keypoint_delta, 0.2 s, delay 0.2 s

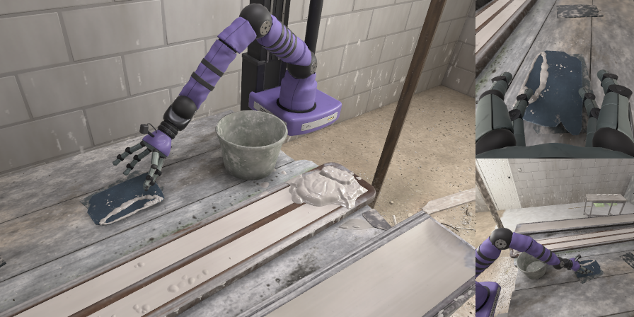R -285 682 832, -55 58 -61, -74 0 67, 126, tips 18 -75 146, 18 75 146, -18 52 153, -18 -49 153. Camera 752, 2 59 80, 100 -3 0

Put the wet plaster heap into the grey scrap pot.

R509425481507517512509517514t500500500i500500500m500523493r500474492
